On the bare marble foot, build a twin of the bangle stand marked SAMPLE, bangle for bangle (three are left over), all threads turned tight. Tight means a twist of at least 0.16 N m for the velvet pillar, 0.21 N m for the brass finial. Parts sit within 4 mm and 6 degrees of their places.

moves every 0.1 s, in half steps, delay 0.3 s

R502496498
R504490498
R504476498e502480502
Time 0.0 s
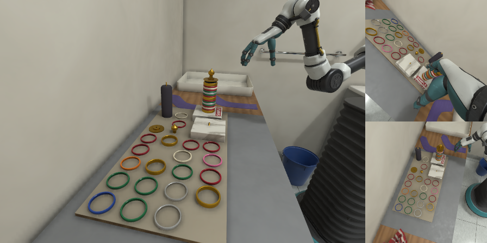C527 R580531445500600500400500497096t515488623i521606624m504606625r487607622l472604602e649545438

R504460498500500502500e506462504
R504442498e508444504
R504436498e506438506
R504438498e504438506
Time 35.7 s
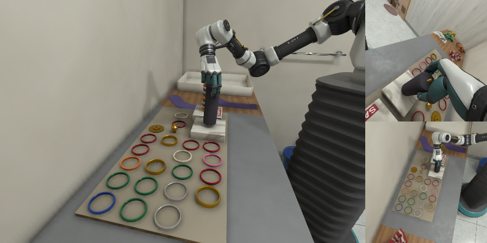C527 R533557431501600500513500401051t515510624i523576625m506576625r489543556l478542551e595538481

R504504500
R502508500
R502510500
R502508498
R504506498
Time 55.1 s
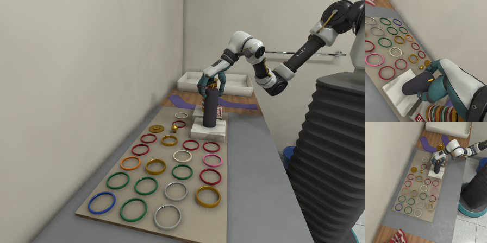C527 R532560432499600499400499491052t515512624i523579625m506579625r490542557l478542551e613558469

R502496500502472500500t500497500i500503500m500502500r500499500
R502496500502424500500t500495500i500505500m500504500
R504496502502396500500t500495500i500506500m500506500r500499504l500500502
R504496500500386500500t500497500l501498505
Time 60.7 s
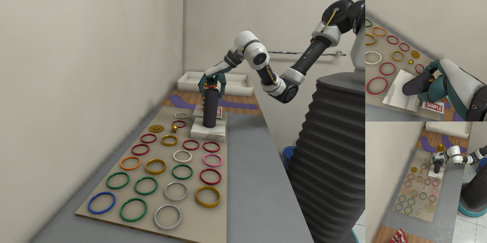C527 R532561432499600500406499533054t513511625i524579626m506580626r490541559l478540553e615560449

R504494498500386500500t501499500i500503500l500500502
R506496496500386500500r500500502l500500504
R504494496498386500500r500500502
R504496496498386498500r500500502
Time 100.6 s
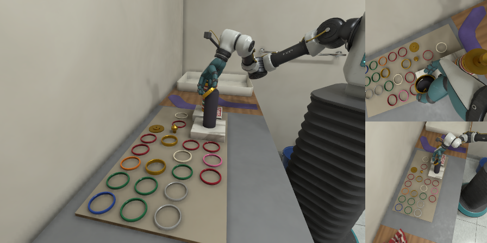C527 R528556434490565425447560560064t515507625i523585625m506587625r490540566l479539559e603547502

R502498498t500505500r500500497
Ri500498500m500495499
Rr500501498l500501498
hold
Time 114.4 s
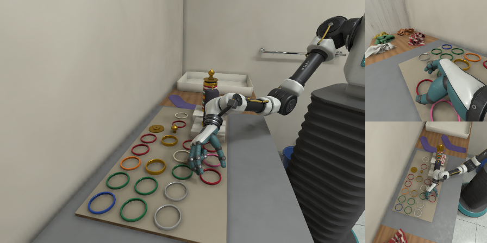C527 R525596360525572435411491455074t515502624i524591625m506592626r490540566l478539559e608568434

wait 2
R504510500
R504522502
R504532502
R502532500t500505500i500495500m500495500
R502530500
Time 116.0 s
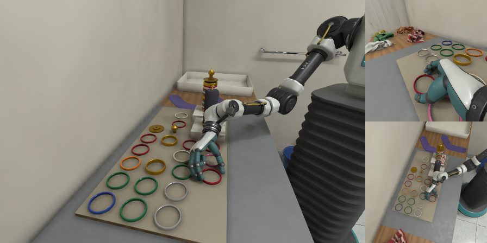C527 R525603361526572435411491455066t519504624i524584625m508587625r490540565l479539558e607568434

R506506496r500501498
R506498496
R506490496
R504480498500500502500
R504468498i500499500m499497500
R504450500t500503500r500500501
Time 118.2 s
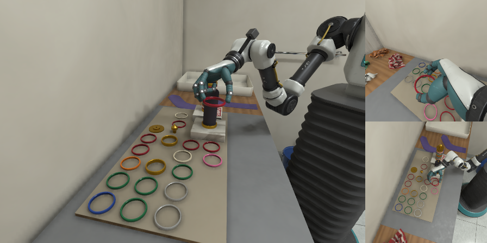C527 R526545382493572430400490500062t516507624i524582625m506586625r490541563l478539556e608569436

R526482625500532500500
R524488617500532500500
R523494607500534500500
R521502593502534498500
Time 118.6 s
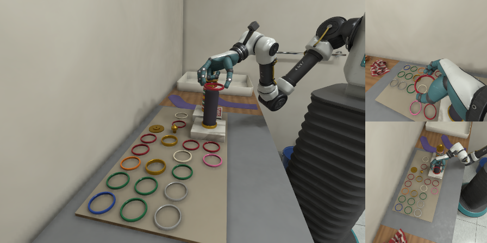C527 R529540405478572434403490521062t516507624i524582625m506586625r490541563l478539556e608571457

R517520567502534500500
R510534544500530500500
R507530520500520500500
hold
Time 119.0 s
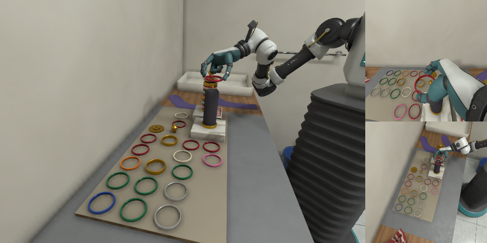C527 R532540427464572440410490542062t516507624i524582625m506586625r490541563l478539556e611563490

hold
hold
hold
hold
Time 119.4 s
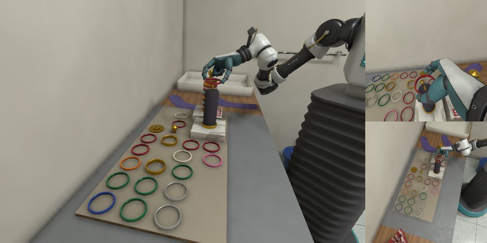C527 R533544433456572446416490554062t516507624i524582625m506586625r490541563l478539556e615565493

R502498496
hold
R500498496
R500498494
R500498492
hold
R502496496
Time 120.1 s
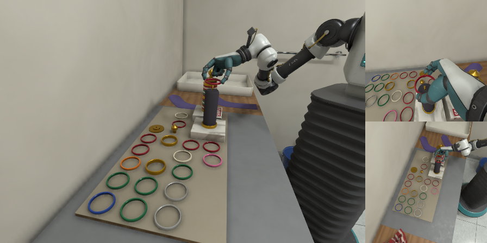C527 R533545433456572446416490554062t516507624i524582625m506586625r490541563l478539556e615565492

hold
hold
R502508496
R500524492
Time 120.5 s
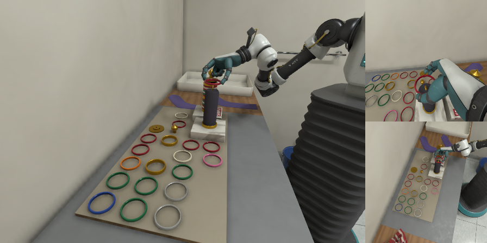C527 R533545432456572446416490554062t516507624i524582625m506586625r490541563l478539556e616567490

R500538492
R502542494
R502546498
R502548498
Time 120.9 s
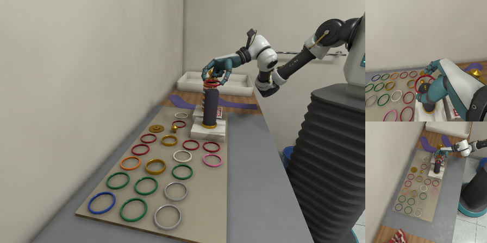C527 R533547432456572446416490554062t516507624i524582625m506586625r490541563l478539556e617568489

R502556498
R502562498
R502570496t499504500m500498500
R502572498t499501500i500501500m500500501r500500502l500500502
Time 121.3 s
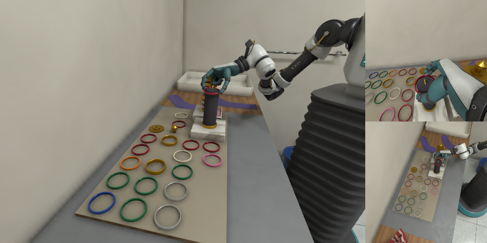C527 R533556432457572446416490554062t516507624i524582625m506586625r490541563l478539556e623572488

R502558498
R502530498
Rr500500502l501500502
hold
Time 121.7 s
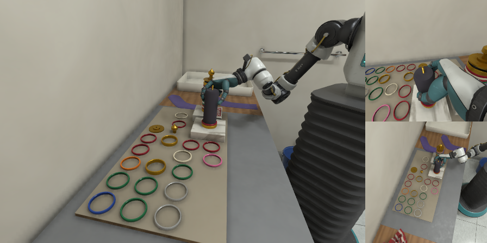C527 R533568432457572446416490554057t515510624i524582625m506583625r490541563l478539557e632576486

Rt500497500i500503500m500503499
Rt500491500i500509500m500509499
Ri500509500
hold
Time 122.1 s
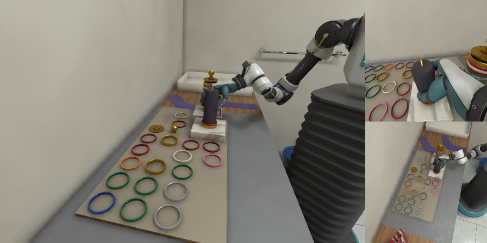C527 R533573432456572446416490554059t515510624i524583625m506584626r490541566l479539560e634577486

hold
hold
hold
hold
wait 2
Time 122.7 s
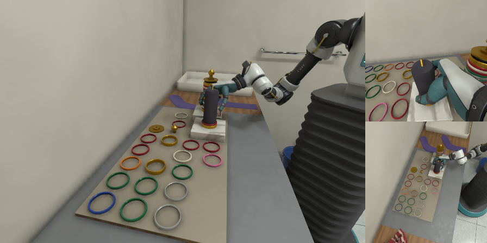C527 R533573432456572446416490554076t515501624i524592625m506592625r490541566l479539560e634577486

R502498500
hold
R502496500
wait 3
R506472504500496500500t500501500i500499500m500499500
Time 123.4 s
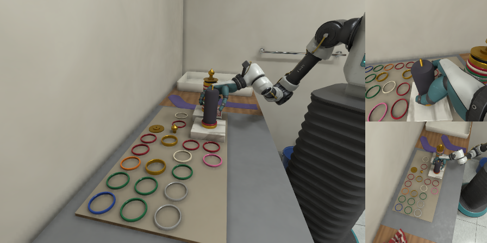C527 R533573432456572446416490554076t515501624i524592625m506592625r490541566l479539560e634576486

R508444508500490500500
R504410500502484500500
R491394486502480500500
R473382473502478500500
R456382468504474498500
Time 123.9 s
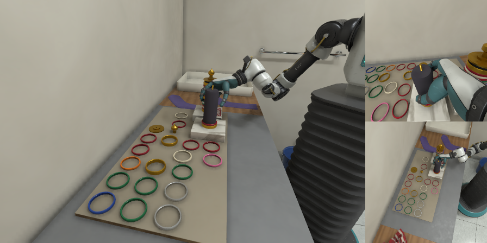C527 R534564433459572444414490550074t515502624i524591625m506592625r490541566l479539560e628569496

R439388473504472498500
R423400486504468498500
R408430512500466500500
R402464541498464500500
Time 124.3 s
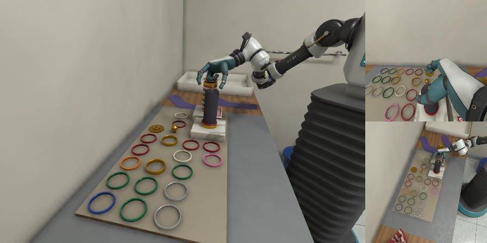C527 R529546429468573440408490537074t515502624i524591625m506592625r490541566l479539560e615559500

R409508568496468502500
R426540584494472502500
R446566589494480502500
R462578590494484502500
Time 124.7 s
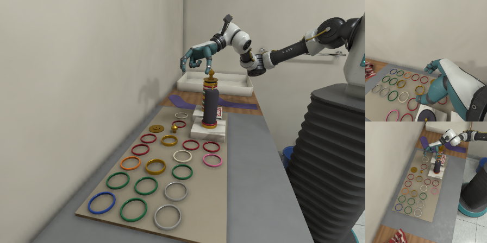C527 R510536433484574434401491513074t515502624i524591625m506592625r490541566l479539560e601539506

R474588587494488502500
R484592585494490502500
R492596580494490500500
R498600576496490500500
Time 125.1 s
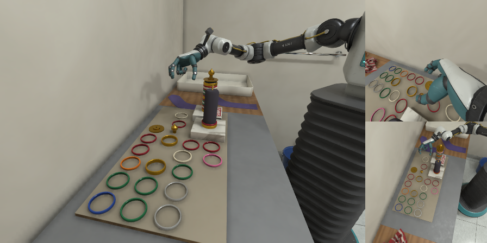C527 R502548448492571430400490502074t515502624i524591625m506592625r490541566l479539560e604529514

R501604568496490500500
R505606562496490500500
R509608554498492500500
R510608544498492500500
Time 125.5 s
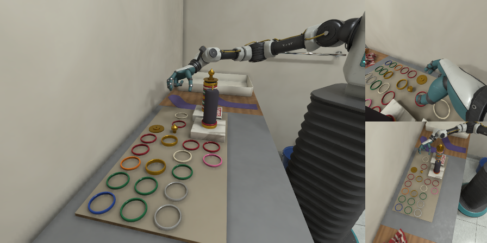C527 R500566463496569427401490496074t515502624i524591625m506592625r490541566l479539560e605528516

R509596528500494500500
R509578512500494500500
R506546502
hold
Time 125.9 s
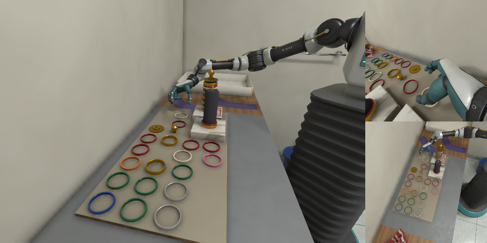C527 R501587473500567426401490491074t515502624i524591625m506592625r490541566l479539560e604538510

R504498500
hold
hold
hold
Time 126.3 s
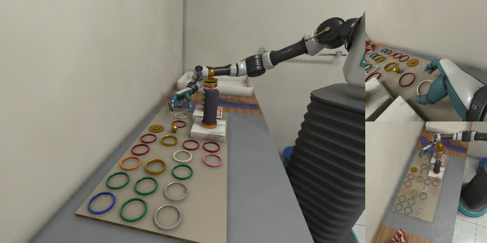C527 R501596474502567426401490489074t515502624i524591625m506592625r490541566l479539560e601544503

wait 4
R506494500
hold
hold
hold
R504508496
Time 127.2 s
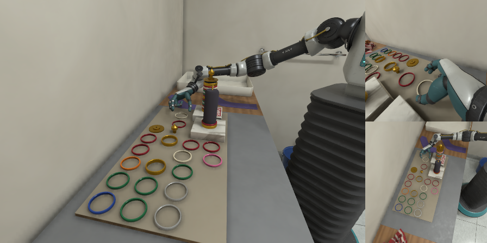C527 R501596474502567426401490489074t515502624i524591625m506592625r490541566l479539560e601543503

R504522496
R504534498
R502532500t500506500i500495500m500495500
R502530500
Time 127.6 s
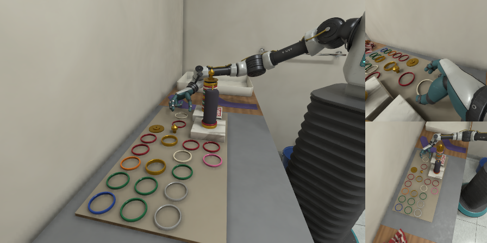C527 R502597474501567426401490489074t515502624i524591625m506592625r490541566l479539560e601543503

R504526498t500506500i500495500m500495500
R506518496t499502500i500499500m500500501
Rt497506500i500498500m500498500r500500499l500500499
Rr500500497l500500498
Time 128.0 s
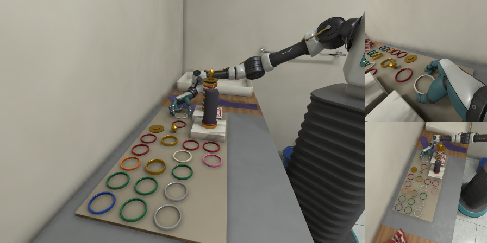C527 R501603475501567426401490489067t518505624i524587625m506587625r490541566l479539560e598545497

Rl500500497
Ri500499500m499496500r500500497
hold
hold
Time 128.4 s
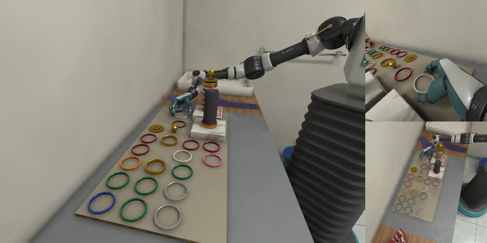C527 R501603475502567426401490489065t520507624i524585625m508589625r490541563l479539557e596545495

R506506492
R506498492l500501499
R504490492
R504482492
R504472494
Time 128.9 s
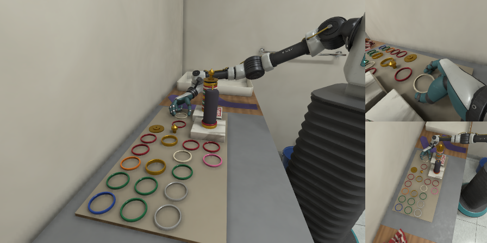C527 R502603475502567426401490489065t520507624i524584625m508589625r490541562l479539557e596545495

R504458496t500504500l500500501
R502438498500502502500m499497500
R500416496500504502500
R493396488500506500500
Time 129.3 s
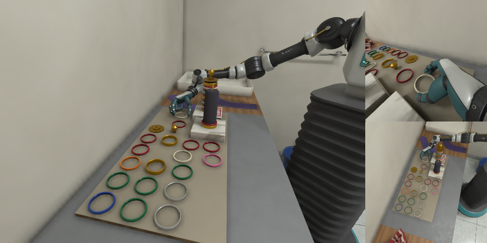C527 R501600474502567426401490489063t516508624i524584625m507587625r490541562l478540556e600545500

R489382479498506500500
R480376469498508500500
R476380459500510500500
R475384447500510500500
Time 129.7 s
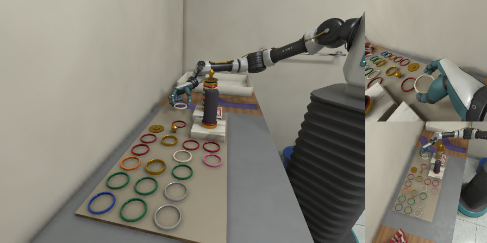C527 R500583472499567426401490492063t516508624i524584625m506588625r490541562l478540557e604537510

R477390437500512500500
R486396425500516500500
R498406414500518500500
R520416407498522500500
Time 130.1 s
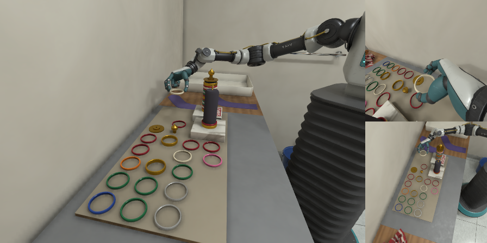C527 R496564465495567426401490497063t516508624i524584625m506588625r490541562l478540557e603532512

R539424404498526500500
R564440411500532500500
R582450418500534502500
R601464433498536502500
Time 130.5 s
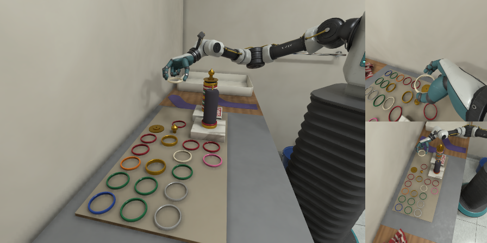C527 R497546447485567428401490512063t516508624i524584625m506588625r490541562l478540557e602535510

R614474446498536500500
R616490462498536500500
R613502476500534500500
R594522487500530500500
